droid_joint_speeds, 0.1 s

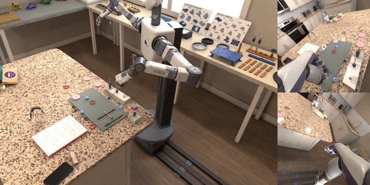R joints -33 64 75 119 84 -97 3, 338 -526 262, 0 0 -100, 100 0 0, 96, tips 15 -12 123, 21 106 124, 4 106 125, -13 107 122, -28 104 102. L joints 112 100 -102 125 -87 61 -157, 424 371 205, -3 -25 -97, -99 13 0, 5, tips 15 -31 124, 16 -60 125, 7 -44 67, -10 -42 59, -21 -41 54. Torso joints 762. Base. Camera 717 1505 1072, -27 -74 -62, -95 32 3

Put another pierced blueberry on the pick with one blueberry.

[0.00, 0.00, 0.00, 0.00, 0.00, 0.00, 0.00, 0.00, 0.000, 0.000, 0.000, 0.000, 0.000, 0.000, 0.000, 0.000, 0.000, 0.000, 0.000, 0.000, 0.000, 0.000, 0.000, -0.20, -0.40, 0.00, 0.35, -0.23, -0.26, 0.44, 1.00, 0.000, 0.000, 0.000, 0.000, 0.000, 0.000, 0.000, 0.000, 0.000, 0.000, 0.000, 0.000, 0.000, 0.000, 0.000, -0.001, 0.000, 0.000, 0.00]
